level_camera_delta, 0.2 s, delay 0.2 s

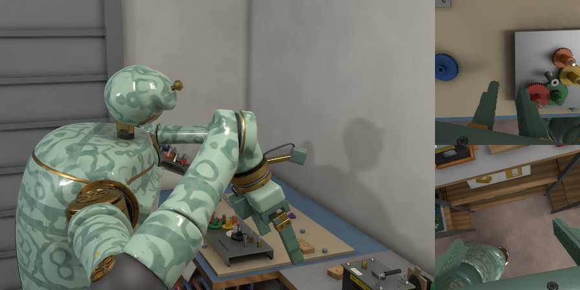R 105 364 793, 39 91 14, 34 0 -94, 110. L 2 563 1572, 1 100 -1, 9 -1 -100, 23. Base. Camera 680, 0 24 97, 100 0 0

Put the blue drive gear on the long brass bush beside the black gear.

R500501500500500500500 L471528588501500501500 B500500500
